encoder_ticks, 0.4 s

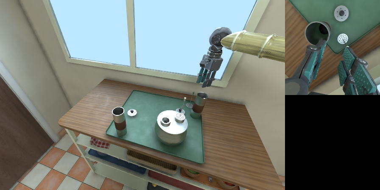R joints 117 46 72 96 109 90 -68, 770 -239 232, -1 0 -100, 91 42 -1, 36. Torso joints 592. Base. Camera 135 12 602, 77 12 -62, 16 -99 0
3380,2567,2862,3142,3288,3070,1279,36,592,0,0,2048

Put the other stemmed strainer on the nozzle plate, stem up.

3325,2526,2841,3077,3255,3015,1249,36,592,0,0,2048
